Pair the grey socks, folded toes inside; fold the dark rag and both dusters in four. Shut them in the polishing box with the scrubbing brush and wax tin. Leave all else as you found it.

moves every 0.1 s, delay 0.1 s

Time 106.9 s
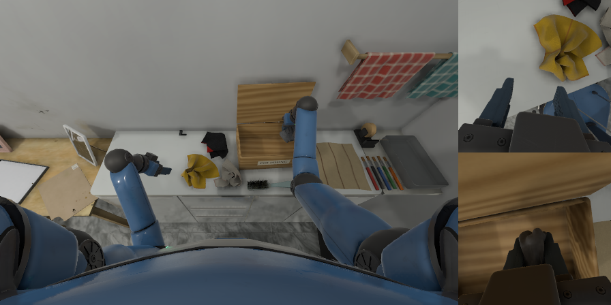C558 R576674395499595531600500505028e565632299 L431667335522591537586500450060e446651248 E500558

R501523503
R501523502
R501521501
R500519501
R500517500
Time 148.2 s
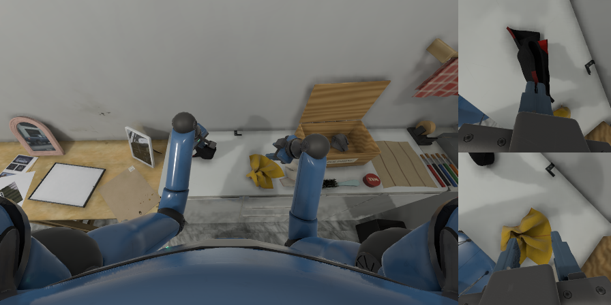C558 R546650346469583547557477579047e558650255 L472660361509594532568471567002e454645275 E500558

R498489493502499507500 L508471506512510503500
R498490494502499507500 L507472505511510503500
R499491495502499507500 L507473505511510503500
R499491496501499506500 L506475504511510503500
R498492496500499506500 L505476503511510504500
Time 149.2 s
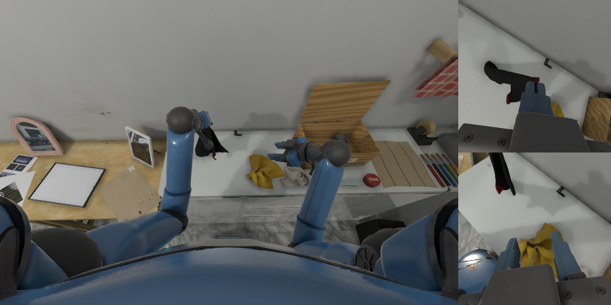C558 R545641340448570548558488580047e559650252 L478631365514577562591466522002e457644276 E500558

R499497498499499504500 L502486499507508505500
R499498499499499503500 L501491499505505503500
R499499500500500502500 L500496500503503502500
hold
hold
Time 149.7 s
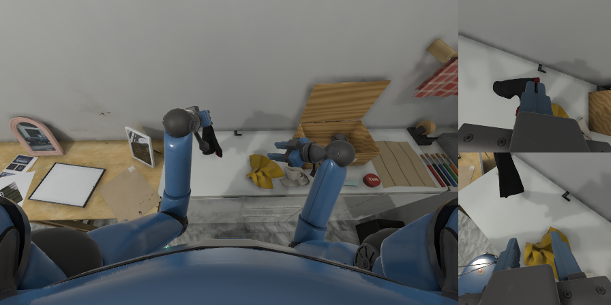C558 R544640339443567547558492581047e559650252 L480624365516570570596471506002e457645275 E500558

hold
hold
hold
hold
hold
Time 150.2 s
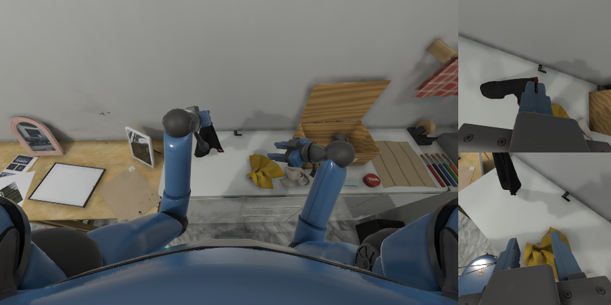C558 R544640339443567547558492581047e559650252 L479625365516570570596472506002e457645275 E500558

L500499499
hold
hold
hold
hold
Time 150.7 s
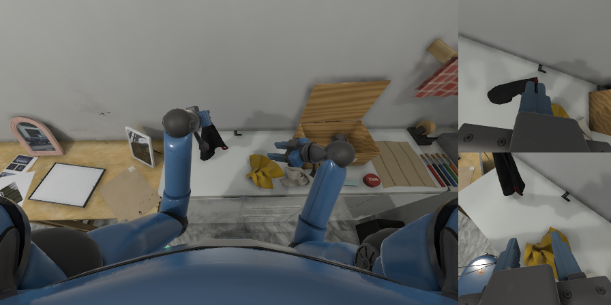C558 R544640339443567547558492581047e559650252 L479624365516570570596472506002e457645275 E500558

hold
hold
hold
hold
hold
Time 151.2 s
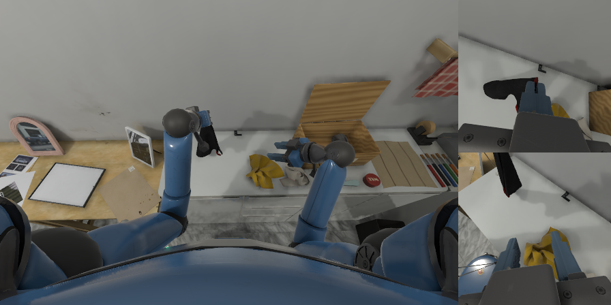C558 R544640339443567547558492581047e559650252 L479624365516570570596472506002e457645275 E500558

hold
hold
hold
hold
hold
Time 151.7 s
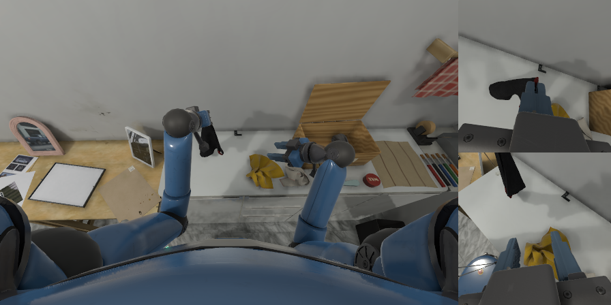C558 R544640339443567547558492581047e559650252 L479624365516570570596472506002e457645275 E500558

hold
hold
hold
hold
hold
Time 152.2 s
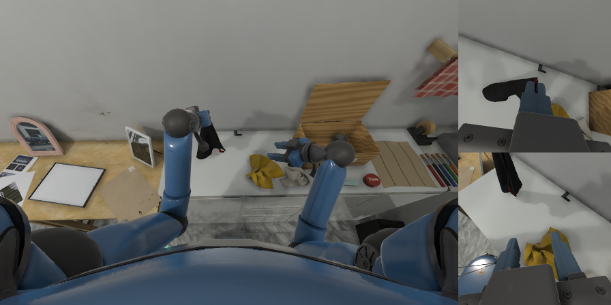C558 R544640339443567547558492581047e559650252 L479624365516570570596472506002e457645275 E500558

hold
hold
hold
hold
hold
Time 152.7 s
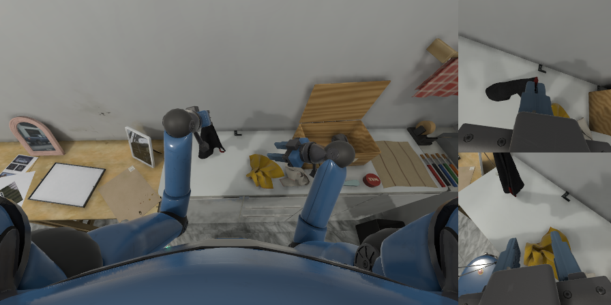C558 R544640339443567547558492581047e559650252 L479624365516570570596472506002e457645275 E500558

hold
hold
hold
hold
hold
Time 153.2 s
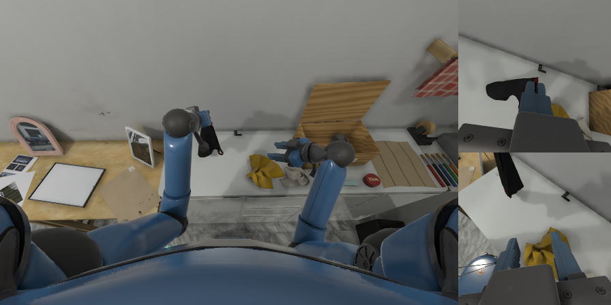C558 R544640339443567547558492581047e559650252 L479624365516570570596472506002e457645275 E500558

hold
hold
hold
hold
hold
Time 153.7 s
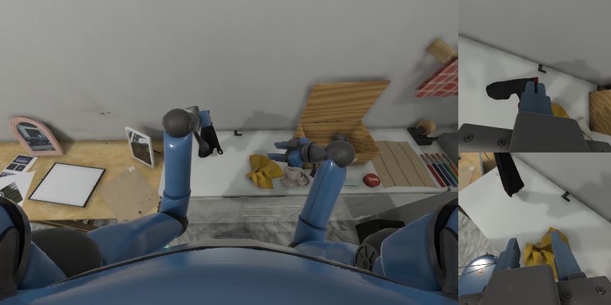C558 R544640339443567547558492581047e559650252 L479624365516570570596472506002e457645275 E500558

hold
hold
hold
hold
hold
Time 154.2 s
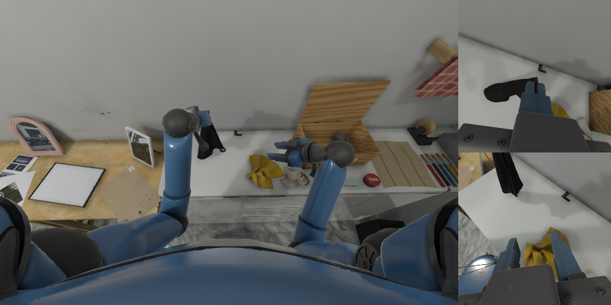C558 R544640339443567547558492581047e559650252 L479624365516570570596472506002e457645275 E500558

hold
hold
hold
hold
hold
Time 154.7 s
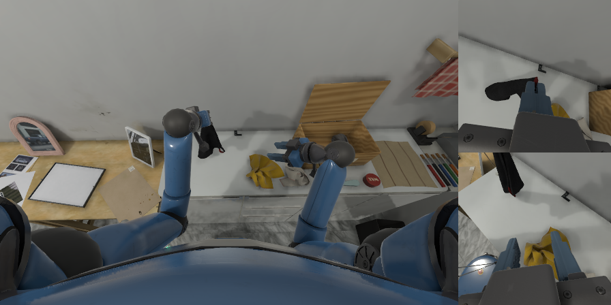C558 R544640339443567547558492581047e559650252 L479624365516570570596472506002e457645275 E500558

hold
hold
hold
hold
hold
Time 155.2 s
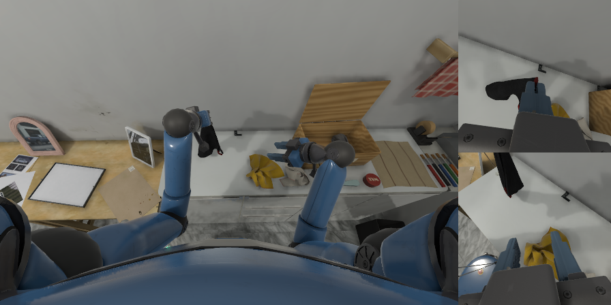C558 R544640339443567547558492581047e559650252 L479624365516570570596472506002e457645275 E500558

hold
hold
hold
hold
hold
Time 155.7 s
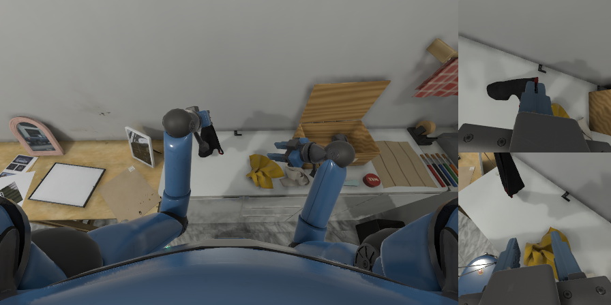C558 R544640339443567547558492581047e559650252 L479624365516570570596472506002e457645275 E500558

hold
hold
hold
hold
hold
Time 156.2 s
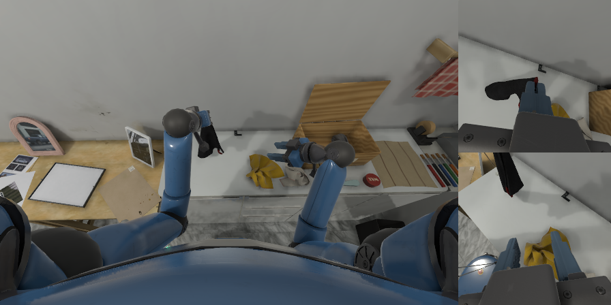C558 R544640339443567547558492581047e559650252 L479624365516570570596472506002e457645275 E500558

hold
R500500500500500500540
R500500500500500500540
R500500500500500500540
R500500499500500500540
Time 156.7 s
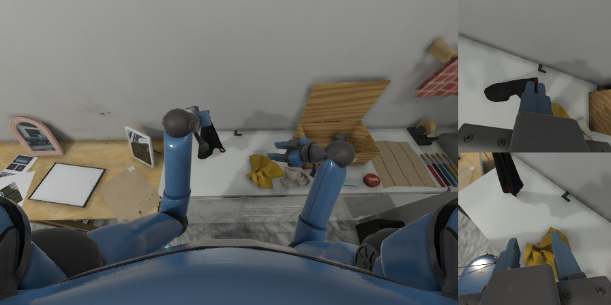C558 R544640339443567547558492581048e559650252 L479624365516570570596472506002e457645275 E500558

R500499499500500500532
R500499500
hold
R500500500
hold
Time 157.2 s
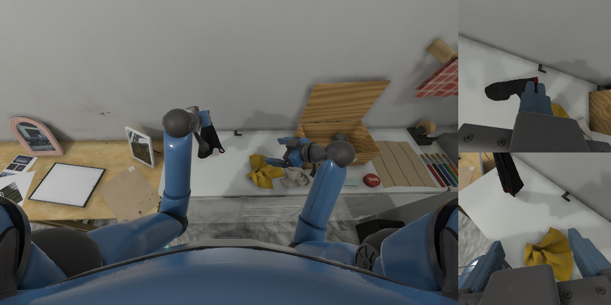C558 R544640339443567547558492581094e559650252 L479624365516570570596472506002e457645275 E500558

hold
hold
hold
hold
hold
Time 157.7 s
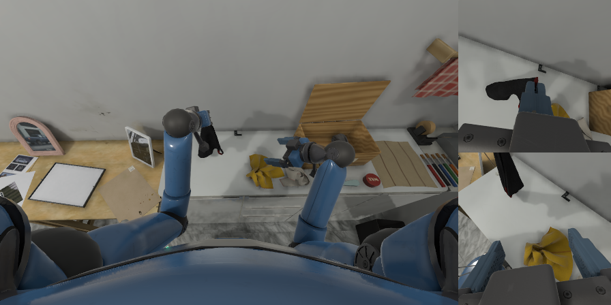C558 R544640339443567547558492581094e559650252 L479624365516570570596472506002e457645275 E500558

hold
hold
hold
R495503499501502501497
R490506498502504502500
R484509497502507504500
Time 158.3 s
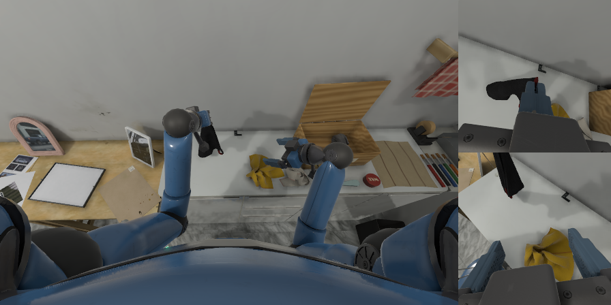C558 R543641339443566549560492580094e558650250 L479624365516570570596472506002e457645275 E500558

R479511497503509505496
R476513497504510505500
R476513497504510505497
R477512498504510506500
R477512499504510506497
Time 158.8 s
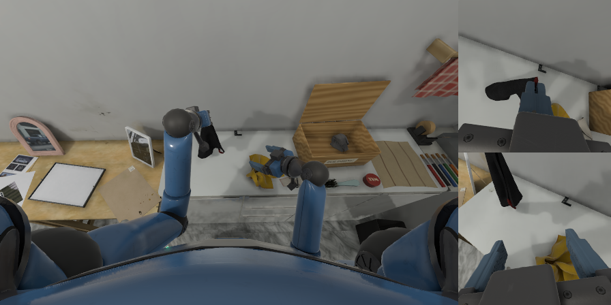C558 R531648338447558562573494568087e555650232 L479624365516570570596472506002e457645275 E500558

R477513499504510506500
R477513500504511505497
R478512501505512504500
R478511502506513504497
R479511502506513504500
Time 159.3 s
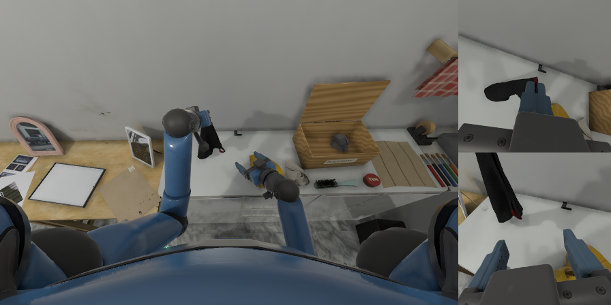C558 R519655338457547577586496550078e562647218 L479624365516570570596472506002e457645275 E500558

R479510502506512504497
R479510502506512503500
R479509502507512503497
R479509502507512504500
R479509502506512504497
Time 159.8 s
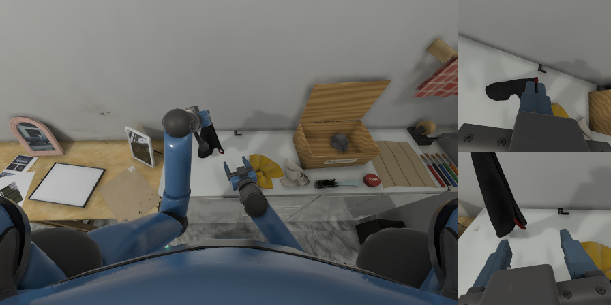C558 R506661339474535590596497529072e572647223 L479624365516570570596472506002e457645275 E500558

R484507502505510503500
R489504502504508502497
R495501501
R499500500500501501497
R500500500500500500500
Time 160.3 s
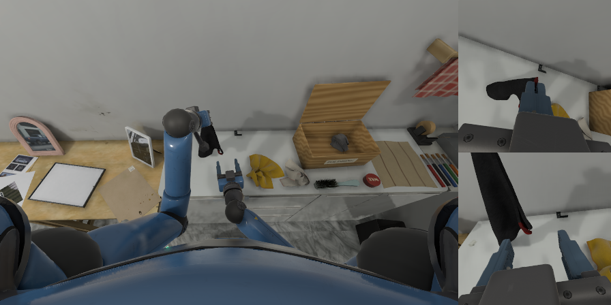C558 R500663340486528595599500515063e570649232 L479624365516570570596472506002e457645275 E500558

R500500500500500500497
hold
R500500500500500500497
hold
R500500500500500500497
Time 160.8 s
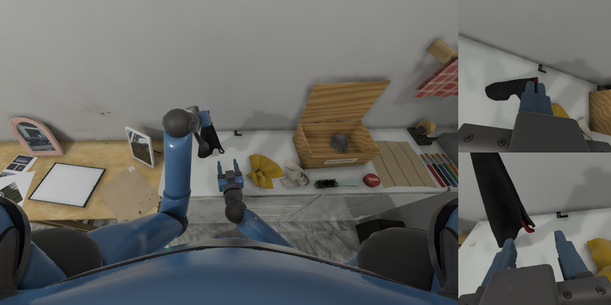C558 R500663340486528595599500515057e569649233 L479624365516570570596472506002e457645275 E500558

hold
R500499500500500500497
hold
R500500500500500500497
hold
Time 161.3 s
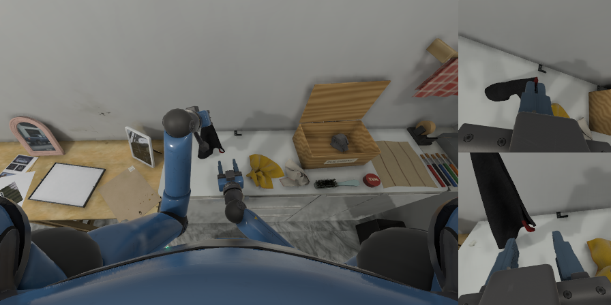C558 R500663340486528595599500515048e569649233 L479624365516570570596472506002e457645275 E500558

R500500499500500500497
hold
R500499500500500500497
hold
R500500500500500500497
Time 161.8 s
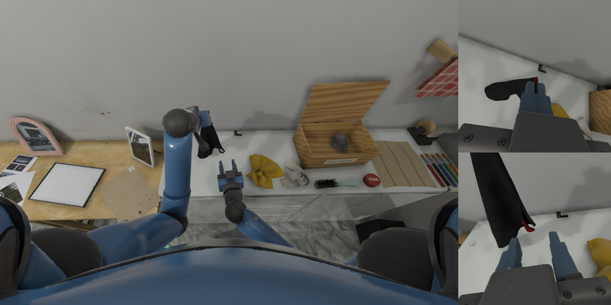C558 R500663340486528595599500515042e569649233 L479624365516570570596472506002e457645275 E500558

hold
R500500500500500500497
hold
R500499500500500500497
hold
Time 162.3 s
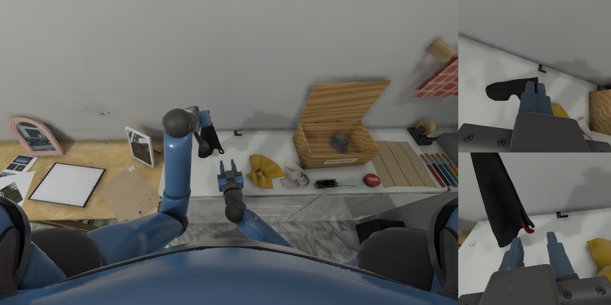C558 R500663340486528595599500515033e569649233 L479624365516570570596472506002e457645275 E500558

R500500500500500500497
hold
hold
hold
R500499499500500500496
hold
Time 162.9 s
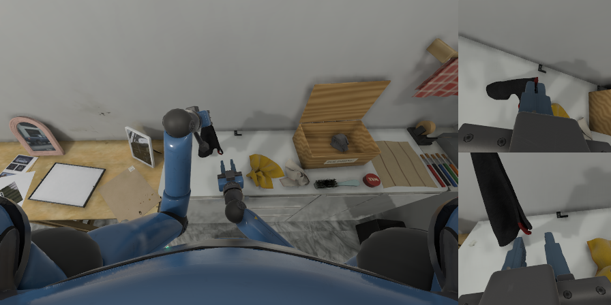C558 R500663340486528595599500515026e569649233 L479624365516570570596472506002e457645275 E500558

R500500500
hold
hold
hold
hold
hold
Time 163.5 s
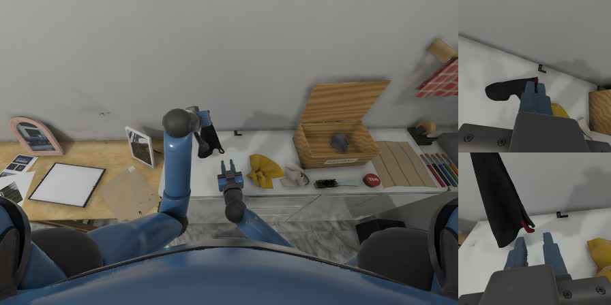C558 R500663340486528595599500515026e569649233 L479624365516570570596472506002e457645275 E500558

hold
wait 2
R501500500500500500514
R503499500500499500500 L500500500500499499500
R505498499499497499500 L500500500499497497500
R507497499498495499500 L500499499499495496500
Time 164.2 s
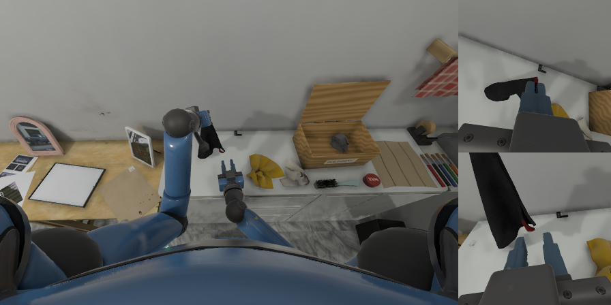C558 R500663340485528595599500516026e570649232 L479624365516570570595471507002e457645275 E500558

R509496500497494499500 L500499499499494495500
R511497500497493499500 L500499499499494494500
R511496500497493499500 L499499499499494494500
R510496500497493499500 L499499499498494494500
R509496501497493499500 L499500499498494494500
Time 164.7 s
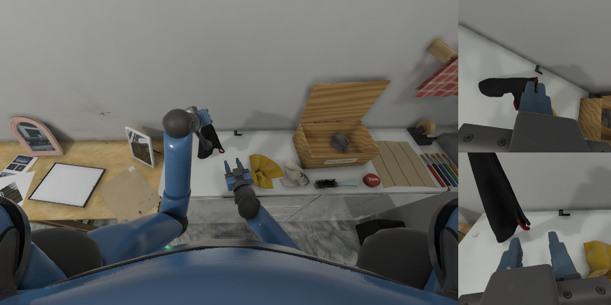C558 R505662340475533591596499527040e571648226 L479624365516570570591462518002e457645275 E500558

R510497501497493498500 L500500500499493494500
R510497500497493498500 L500499500499493494500
R509497501497493499500 L500499499498493494500
R508497501497493499500 L499499499498493493500
R508497501498493499500 L499499499499494494500
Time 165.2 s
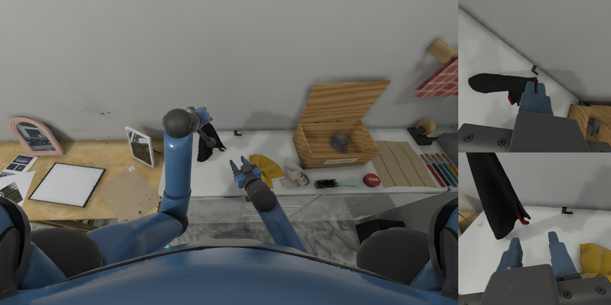C558 R511660340464539585592499540040e568647220 L479624364515570569583453530002e457645275 E500558

R507498501498493499500 L499500499499494494500
R507499501497493499500 L500500499499493494500
R507498501497493499500 L500500499498493494500
R507499501497493499500 L500500499498494494500
R506500501497493498500 L499499499499494494500
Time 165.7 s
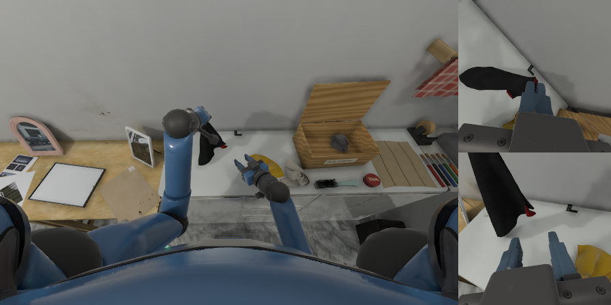C558 R515659341454544577586499552040e563647220 L479624364514571569572444541002e457645275 E500558

R506500502498494498500 L499499499499493494500
R506499502499494499500 L499500499499493494500
R506500503499493500500 L500500499498494494500
R505500504500493500500 L500500499498494494500
R505500504500494499500 L500500499499493494500
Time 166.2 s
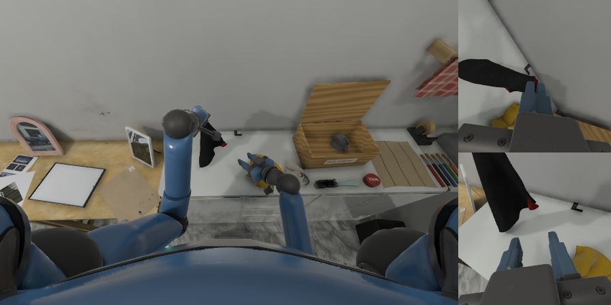C558 R518659342445547569578500562040e558649224 L479624364514571569560438551002e457645275 E500558

R505500505500494499500 L500500499499493494500
R505499506500494499500 L500499498499493494500
R505500506500494499500 L499499498499493494500
R505500507500494499500 L499500498498494494500
R505500507500493499500 L500500499498494494500
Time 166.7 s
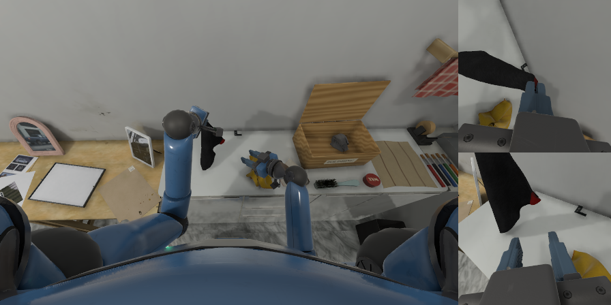C558 R521659345438548562570498571040e556650231 L478624363513571569545433559002e457645274 E500558

R504500508500493499500 L500500499499493494500
R504499509500494500500 L500500499499493494500
R504500508499494500500 L500500498499493494500
R504500509499494499500 L500500498498493494500
R503500510500493499500 L499500498498494494500
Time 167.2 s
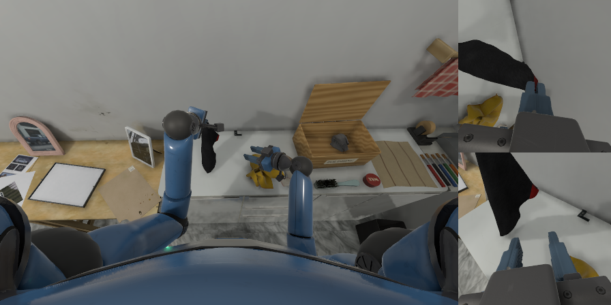C558 R523659349431549554561498579040e556651241 L478624362513571569529431566002e457645274 E500558

R503500510500493499500 L499500499499494494500
R503500510500494499500 L499500499499493494500
R503499509500494499500 L500500498499493495500
R502499507500495500500 L500500498499495496500
R501499505500497500500 L500500499499497497500
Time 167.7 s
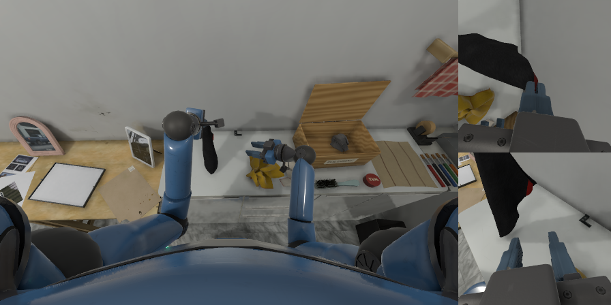C558 R525659355426550545550497586040e558650252 L478624361512572569513430571002e457645274 E500558

R501500503
hold
hold
hold
hold
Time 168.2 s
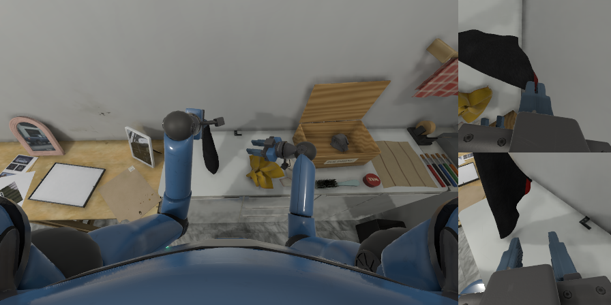C558 R526659357425550543548497588040e558650255 L478624361512572568509431571002e457645274 E500558

hold
hold
hold
hold
hold
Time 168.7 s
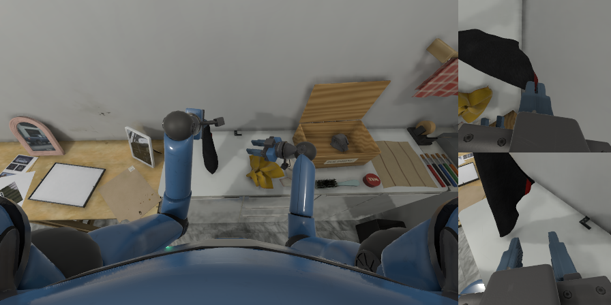C558 R526659357425550543548497588040e558650255 L478624361512572568509431571002e457645274 E500558

hold
hold
hold
hold
hold
